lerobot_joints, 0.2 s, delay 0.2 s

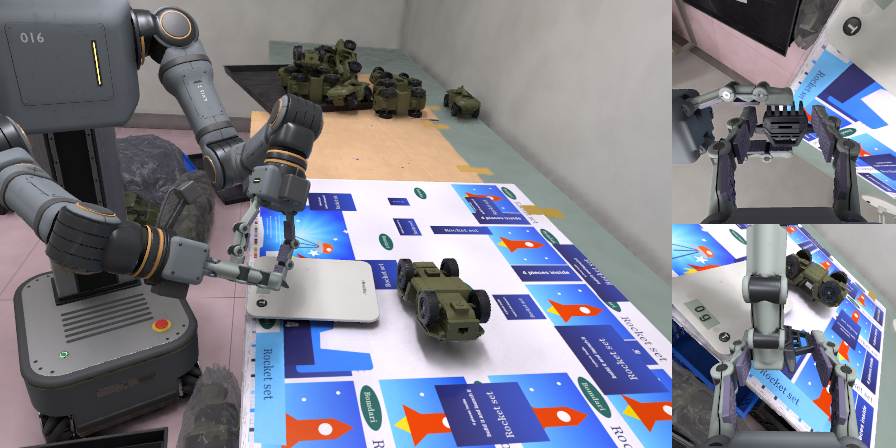R joints 62 -17 33 52 -77 76, 669 153 750, 7 88 -47, 89 16 43, 58. L joints 40 9 89 36 -99 14, 652 162 751, 44 -46 -78, 7 88 -48, 62. Torso joints 435. Camera 1182 -78 1171, -71 49 -50, 52 85 9
{"right_j1.pos": 62.4, "right_j2.pos": -16.7, "right_j3.pos": 33.2, "right_j4.pos": 51.5, "right_j5.pos": -76.7, "right_j6.pos": 75.5, "right_grip.pos": 55, "left_j1.pos": 39.8, "left_j2.pos": 8.5, "left_j3.pos": 89.4, "left_j4.pos": 36.0, "left_j5.pos": -98.6, "left_j6.pos": 14.3, "left_grip.pos": 58, "t1.pos": 434.9}

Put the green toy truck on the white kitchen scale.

{"right_j1.pos": 62.5, "right_j2.pos": -16.7, "right_j3.pos": 33.1, "right_j4.pos": 51.5, "right_j5.pos": -76.7, "right_j6.pos": 75.5, "right_grip.pos": 46, "left_j1.pos": 41.1, "left_j2.pos": 14.3, "left_j3.pos": 93.3, "left_j4.pos": 40.2, "left_j5.pos": -102.8, "left_j6.pos": 12.9, "left_grip.pos": 58, "t1.pos": 434.9}
